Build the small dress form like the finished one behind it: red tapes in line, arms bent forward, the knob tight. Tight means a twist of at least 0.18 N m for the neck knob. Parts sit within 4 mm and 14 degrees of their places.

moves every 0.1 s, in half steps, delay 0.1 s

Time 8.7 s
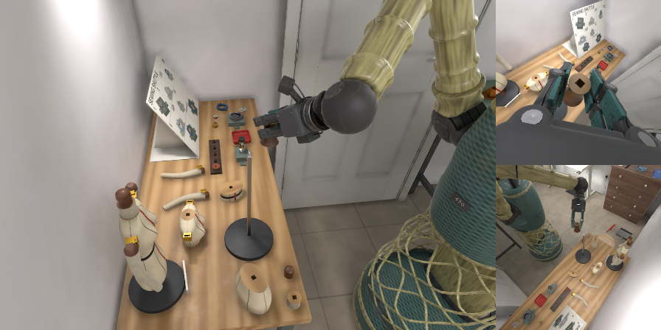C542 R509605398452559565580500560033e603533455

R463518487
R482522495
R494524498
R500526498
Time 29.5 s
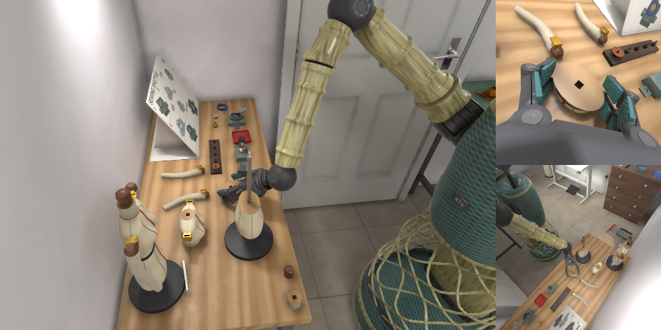C542 R484700441431562539549500587079e565566474

R507438492497498492500e538458525
R515422487491496481500e549450546
R521428482488492471500e549456562
R526434476486486469500e549464572
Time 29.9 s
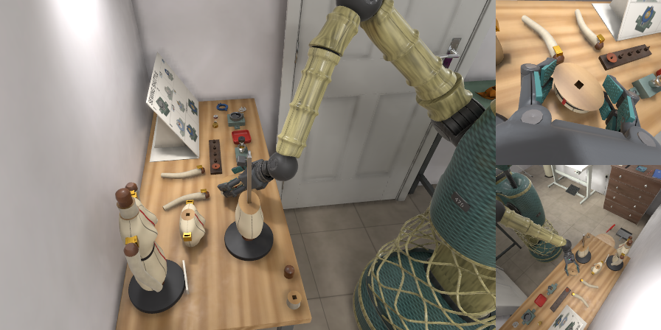C542 R486690440435567536548499588079e571559480

R530438476486480471500e544476578
R532438476488474477500e542484581
R530442478489470481500e540492583
R530448480493466485500e536500581
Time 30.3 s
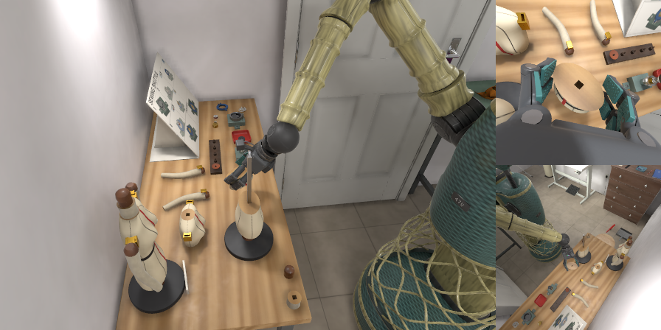C542 R492676435447582521535499594079e581553495

R527450482493464491500
R524448480492464495500
R522446480494464498500
R520446477496464502500e525514568
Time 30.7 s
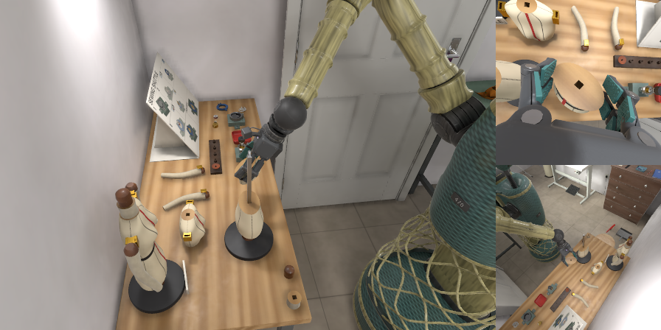C542 R498663430450586501506503600079e590553515

R516444477496462504500
R510442477493464508500
R508438475493466510500
R508434473495466514500
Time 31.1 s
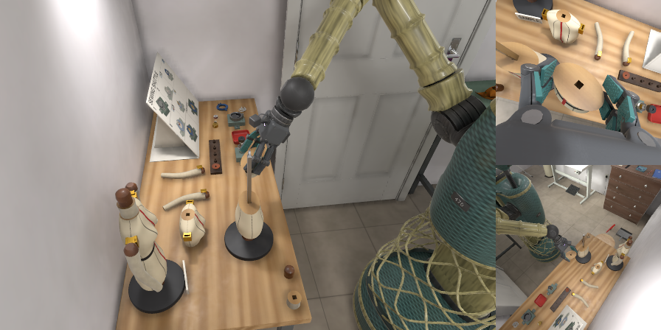C542 R501651426448584484479506598079e595557527

R506434472495468518500e521518546
R506430470492470521500e519520544
R506430472492472523500e519518542
R506426470492472525500e519514536
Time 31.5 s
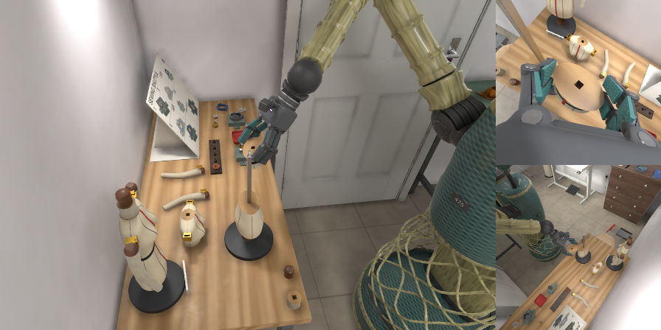C542 R503638420444577470459506591079e598559534

R506428472492474525500e518512531
R504440476494480522500e512512525
R503456482495486516500
R501476490
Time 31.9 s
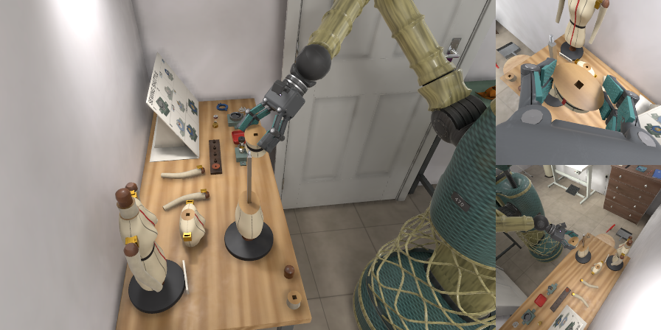C542 R504623414438564454441500581079e602562541

R500490496498498504500
hold
hold
hold
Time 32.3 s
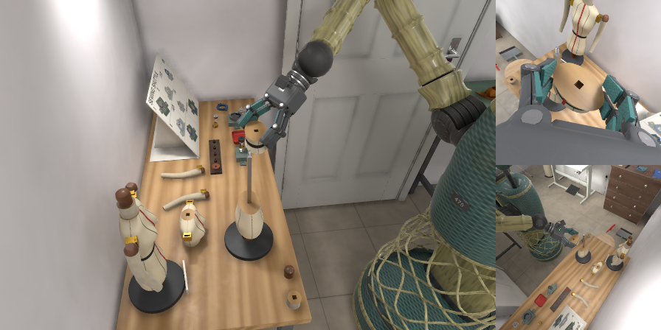C542 R504621414437561452440500580079e603562542

hold
hold
R502502498
hold
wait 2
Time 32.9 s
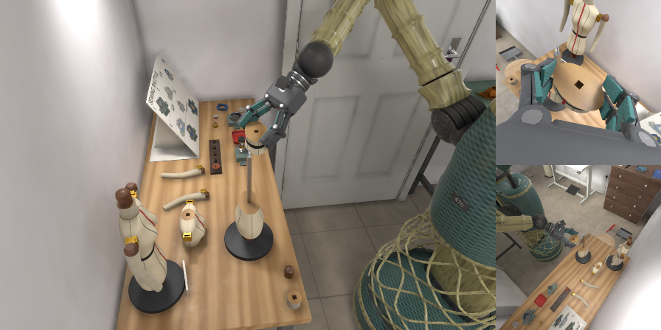C542 R504621413437561452440500580079e603562542

R500482498
R498456494500498500500
R496436480
R491434463
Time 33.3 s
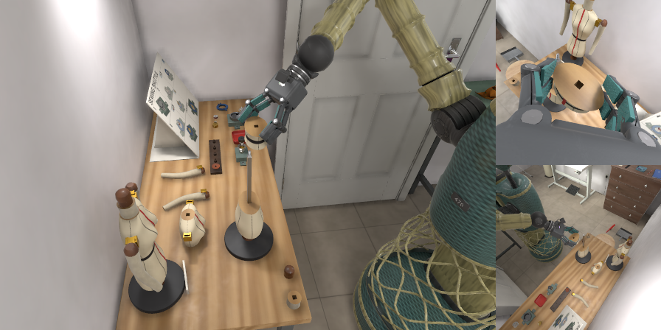C542 R504615413438561452439500579079e603562542

R486452447502500498500
R483480435
R485502435
R488512445
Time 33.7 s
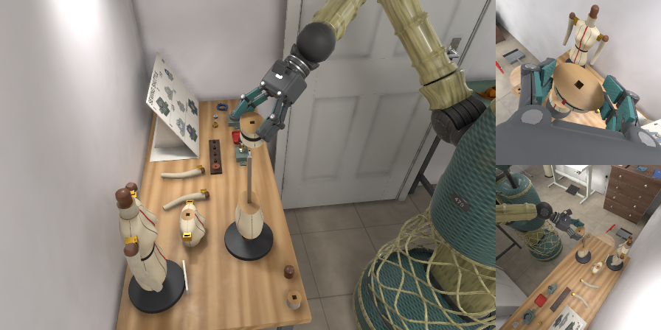C542 R501607401438563452439500579079e601555531

R493516463
R497518486
R498522498
R500524502
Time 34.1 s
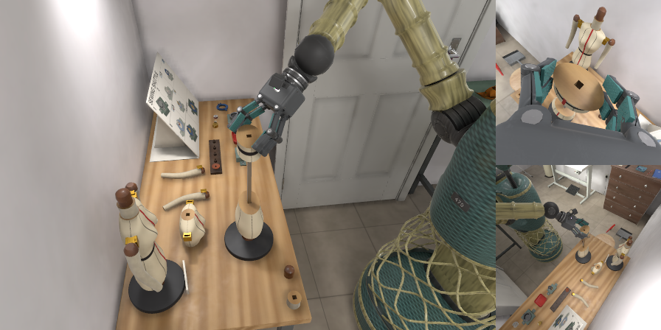C542 R500611394438562452439500579079e598552523

R500530500
R502538498
R502552498
R500570498
